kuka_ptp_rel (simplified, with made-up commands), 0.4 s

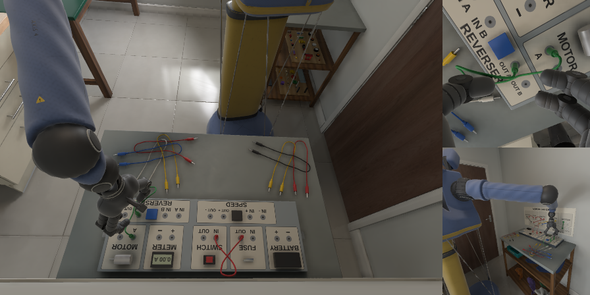R joints 71 65 -86 80 -76 -6 148, 736 -654 108, 0 -1 -100, 72 -69 1, 51, tips 0 -37 160, 15 37 161, -15 35 162. Torso joints 859. Base. Camera 961 -482 793, -49 17 -86, 21 97 8

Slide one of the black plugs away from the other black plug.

PTP_REL {A1 7.58, A2 -0.10, A3 -4.62, A4 1.98, A5 -2.96, A6 2.30, A7 2.75}
GRIP(49.7)
SET_index({index_x 0.0, index_y -1.2, index_z -0.1})
SET_torso({t1 -1.0})
